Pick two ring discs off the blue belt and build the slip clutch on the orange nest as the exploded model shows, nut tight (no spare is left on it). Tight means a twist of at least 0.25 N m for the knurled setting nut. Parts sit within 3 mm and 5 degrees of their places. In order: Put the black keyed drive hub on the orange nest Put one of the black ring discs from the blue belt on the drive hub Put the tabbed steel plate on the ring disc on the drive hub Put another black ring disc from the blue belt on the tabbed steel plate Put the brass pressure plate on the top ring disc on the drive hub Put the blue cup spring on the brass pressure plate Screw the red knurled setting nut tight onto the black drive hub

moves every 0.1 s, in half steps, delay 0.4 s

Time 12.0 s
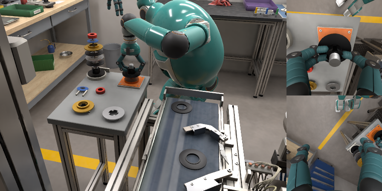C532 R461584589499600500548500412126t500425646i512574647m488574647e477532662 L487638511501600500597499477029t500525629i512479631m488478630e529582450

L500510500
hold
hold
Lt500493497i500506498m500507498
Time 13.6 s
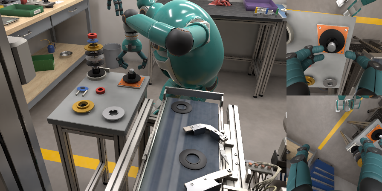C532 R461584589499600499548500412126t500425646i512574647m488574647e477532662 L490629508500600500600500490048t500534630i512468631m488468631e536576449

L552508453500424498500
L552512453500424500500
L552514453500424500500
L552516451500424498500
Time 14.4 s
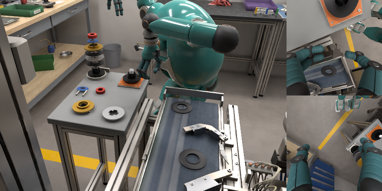C532 R461584589499600499548500412126t500425646i512574647m488574647e477532662 L512632487501600501549499587048t500533630i512468631m488468631e574573446

L550516453500426498500
L550516451498424500500e570490540
L550516451498424500500e566494540
L550516453500426500500e558492541
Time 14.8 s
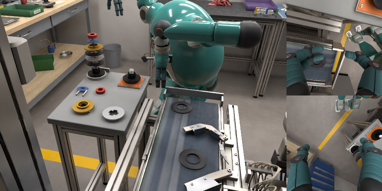C532 R461584589499600499548500412126t500425646i512574647m488574647e477532662 L523636477501600501493499600048t500533630i512468631m488468631e593570452

L550516453500426498500e550490540
L541512462498440498500
L530508473498456500500
L515504487500476500500
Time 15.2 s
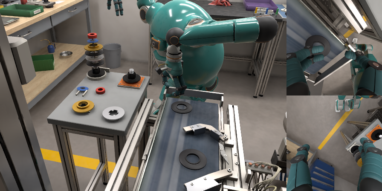C532 R461584589499600499548500412126t500425646i512574647m488574647e477532662 L534639466500600501440499580048t500533630i512468631m488468631e608568461

L504502496
hold
hold
hold
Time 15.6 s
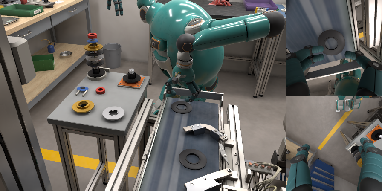C532 R461584589499600499548500412126t500425646i512574647m488574647e477532662 L541641460500600501416499555048t500533630i512468631m488468631e614566466

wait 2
L502508496498500500500
L505518493
L505532493
L503542494
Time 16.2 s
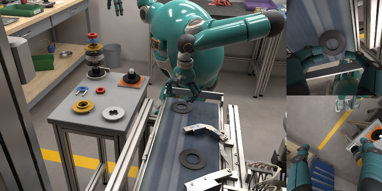C532 R461584589499600500548500412126t500425646i512574647m488574647e477532662 L541641460500600501416500555048t500533630i512468631m488468631e614566466

L502538496
L500526498
L500514500
hold
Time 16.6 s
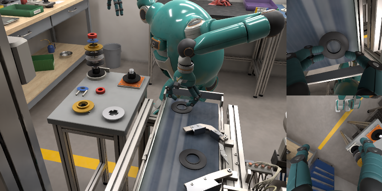C532 R461584589499600499548500412126t500425646i512574647m488574647e477532662 L542648458500600500416500555048t500533630i512468631m488468631e612566465

hold
hold
Lt500495500i500505501m500505501
hold
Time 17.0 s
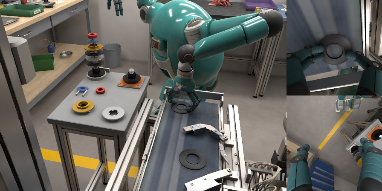C532 R461584589499600499548500412126t500425646i512574647m488574647e477532662 L542651458500600500416500555048t500533629i512468630m488468630e611566465

hold
Lt500499500i500505500m500505500
L500498500500500500500i500505500m500505500
L500488500t500499500i500500501m500500501
L500470500t500495498i500501499m500501499
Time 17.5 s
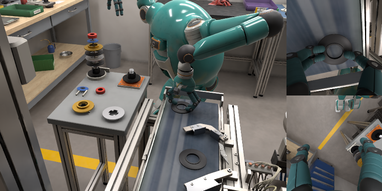C532 R461584589499600499548500412126t500425646i512574647m488574647e477532662 L542651458500600500416500555041t500531630i512473630m488472630e611566465

L500446500t500491497i500503498m500503498e517504513
L495428507t500490497i500506497m500506497e515508509
L483416516t500491497i500507497m500507497
L463430533i500508497m500508497
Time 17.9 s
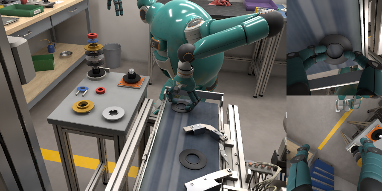C532 R461584589499600500548500412126t500425646i512574647m488574647e477532662 L542648458500600500416500555040t500531630i512473631m488473631e612566466

L441462555
L428486569
L424498573
L424500573
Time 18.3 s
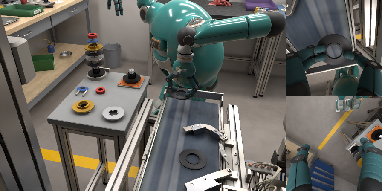C532 R461584589499600500548500412126t500425646i512574647m488574647e477532662 L538631462500600499416500555040t500530630i512473631m488472631e613567465

L424500571
L424500571500500500500
L424502571e361522470
L422502573e358516487
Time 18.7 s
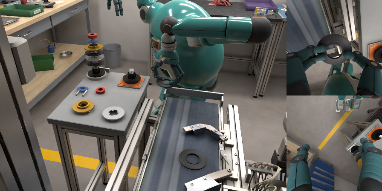C532 R461584589499600500548500412126t500425646i512574647m488574647e477532662 L522630478500600500416500555040t500530630i512473631m488472631e592570451

L424500573e364508502
L426500573
L426500569
L439502558
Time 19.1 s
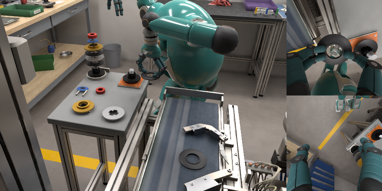C532 R461584589499600500548500412126t500425646i512574647m488574647e477532662 L505630493500600499416501555040t500530630i512473631m488472631e561575444

L458500542
L478500522
L493500509
hold
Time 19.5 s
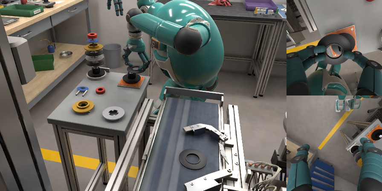C532 R460584589499600500548500412126t500425646i512574647m488574647e477532662 L490630508501600500416501555040t500530630i512473631m488472631e535577449

hold
hold
hold
hold
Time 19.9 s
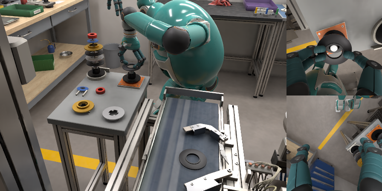C532 R461584589499600500548500412126t500425646i512574647m488574647e477532662 L487630512500600500416500555040t500530630i512473631m488472631e530577451

L500512498
L498526496
L498532496
L500530498
L500528500
L500526500
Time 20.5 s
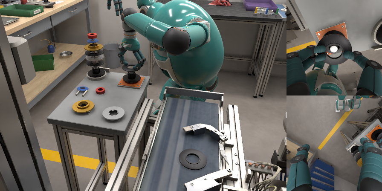C532 R461584589499600499548500412126t500425646i512574647m488574647e477532662 L487633511500600500416500555040t500530630i512473631m488472631e530579451

L500524500e498508500
L502524500e500504500
L500520500
L500518500
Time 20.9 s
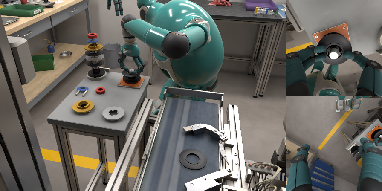C532 R461584589499600499548500412126t500425646i512574647m488574647e477532662 L486639511500600500416500555040t500530630i512473631m488472631e530582450

L500512500
hold
hold
L500500500500500498500t500495499i500504499m500504499
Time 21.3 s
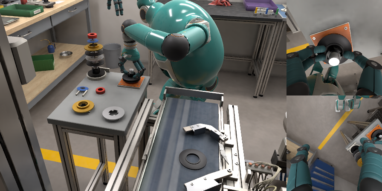C532 R461584589499600499548500412126t500425646i512574647m488574647e477532662 L487644511500600500416500555040t500530630i512473631m488472631e530584450

Lt500500499i500501500m500501500
L500498500t500502500i500498500m500498500
L500494500t500503500i500497500m500497500
L500484500t500505501i500494501m500494501
L500468498t500507507i500487512m500487512
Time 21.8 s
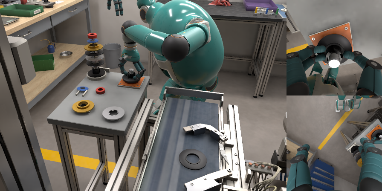C532 R461584589499600500548500412126t500425646i512574647m488574647e477532662 L487644511501600500416500555040t500530630i512473631m488472631e530584450

L497444492t500517515i500481515m500481515
L494430480t500521514i500478512m500479512
L490444451500498500500i500486505
L485468423500494500500t500508502
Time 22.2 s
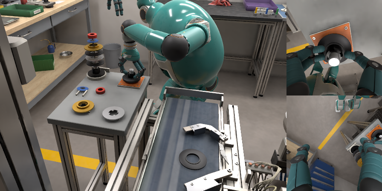C532 R461584589499600500548500412126t500425646i512574647m488574647e477532662 L487641511501600500416501555048t500534630i512468632m488468632e530582450

L482492407500492498500
L479506403500492498500t500501499
L480512405498494500500
L479514403498494500500e533504491
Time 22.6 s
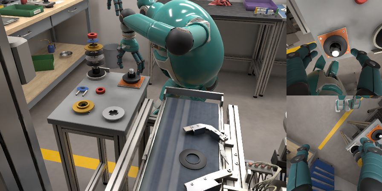C532 R461584589499600499548500412126t500425646i512574647m488574647e477532662 L485629503500600500416500554093t500555647i512445647m488445647e537577448

L482518405498492500500e526502494
L479518403498492500500
L480518405498492500500
L480518405498492500500
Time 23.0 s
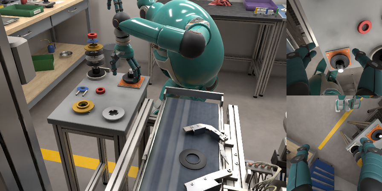C532 R461584589499600499548500412126t500425646i512574647m488574647e477532662 L481630482501600500413501549095t500557646i512444647m488444647e545579446

L482516409498494500500
L482516415498494500500
L487512439
L492508461
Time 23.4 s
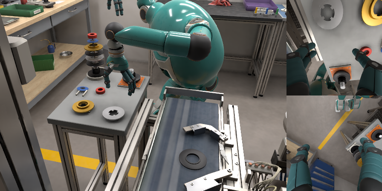C532 R461584589499600499548500412126t500425646i512574647m488574647e477532662 L476634461502600500410502543096t500557645i512444647m488444647e547581445

L496504480498498500500
hold
hold
L500498502
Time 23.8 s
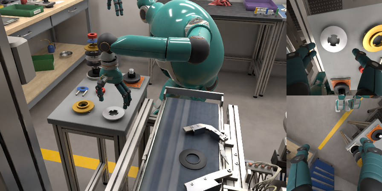C532 R461584589499600500548500412126t500425646i512574647m488574647e477532662 L473637445502600500409502540096t500557645i512444647m488444647e546583445

hold
hold
hold
hold
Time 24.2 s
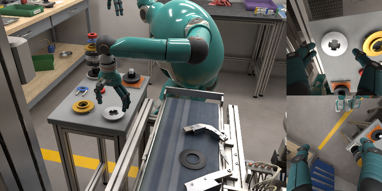C532 R461584589499600499548500412126t500425646i512574647m488574647e477532662 L473637443502600499408503540096t500557645i512444647m488444647e546583445

hold
L502510500500494502500
L504520500502486502500
L504534498502488500500
L502542498500492500500
L502538500
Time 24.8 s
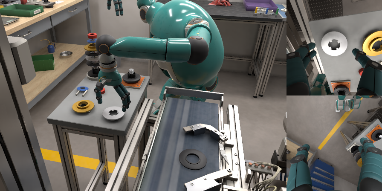C532 R461584589499600499548500412126t500425646i512574647m488574647e477532662 L473638444502600499407502538096t500557645i512444647m488444647e546583445

L500526502
L500512500
hold
hold
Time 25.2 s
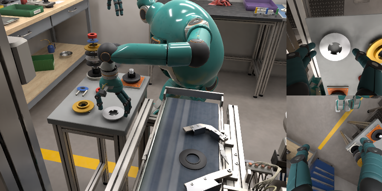C532 R461584589499600500548500412126t500425646i512574647m488574647e477532662 L473646443502600500405502532096t500557645i512444647m488444647e547586444

L500500500
Lt500495500i500504500m500504500
Li500505500
Li500505500m500505500
Lt500502500i500505500m500505500
Li500505500m500505500
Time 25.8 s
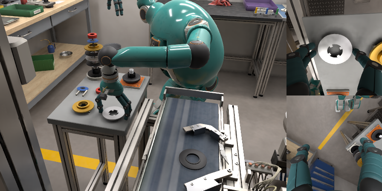C532 R461584589499600499548500412126t500425646i512574647m488574647e477532662 L473647443502600500405502532094t500556645i512445647m488445647e547587444

Li500505500m500505500
Li500505500m500505500
Li500505498m500505499
Li500505497m500505497
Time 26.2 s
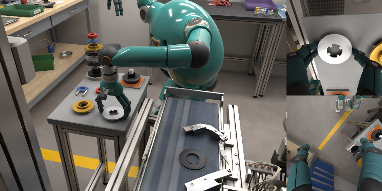C532 R461584589499600500548500412126t500425646i512574647m488574647e477532662 L473647443502600500405502532086t500555646i512452647m488451647e547587444

Lt500494500i500501500m500501500
Lt500488500i500502502m500502501
Lt500484500i500506502m500506501
Li500510500m500510500
Lt500486500i500513500m500512500
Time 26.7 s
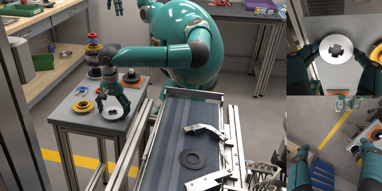C532 R461584589499600500548500412126t500425646i512574647m488574647e477532662 L473647443502600500405502532084t500557645i512456645m488456645e547587444

L500498500
L500490500
L500476500i500511499
L500454500500506502500
L500434504500512500500
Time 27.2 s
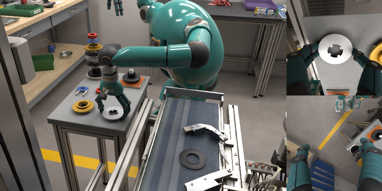C532 R461584589499600500548500412126t500425646i512574647m488574647e477532662 L473647443502600500405502532081t500553645i512455646m488455646e547587444

L504424526500518500500e502466504
Re500502500 L509428551500522500500
L515454577500520500500
L521486597500520498500e506488501
